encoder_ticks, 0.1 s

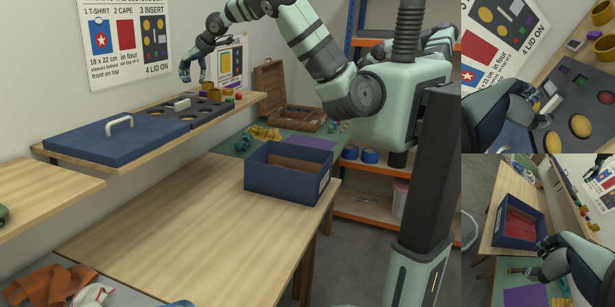R joints 160 64 10 118 32 -33 -109, 397 -282 283, 0 0 -100, 31 95 1, 35, tips 12 15 104, 17 63 106, 3 63 105, -11 64 102. L joints 157 27 19 90 46 -21 -18, 565 340 462, 0 0 -100, -93 -38 0, 35, tips 13 -16 104, 17 -63 105, 3 -64 105, -11 -64 103. Torso joints 839. Base. Camera -429 995 693, 72 -58 -39, -63 -78 0
3871,2780,2164,3393,2410,1675,813,35,12,15,104,17,63,106,3,63,105,-11,64,102,3831,2356,2260,3071,2574,1814,1844,35,13,-16,104,17,-63,105,3,-64,105,-11,-64,103,839,0,0,2048

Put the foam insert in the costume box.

3870,2780,2164,3392,2410,1674,812,35,12,15,104,17,64,106,3,63,105,-11,64,102,3830,2355,2261,3070,2574,1814,1845,35,13,-16,104,17,-63,105,3,-64,105,-11,-64,103,839,0,0,2048
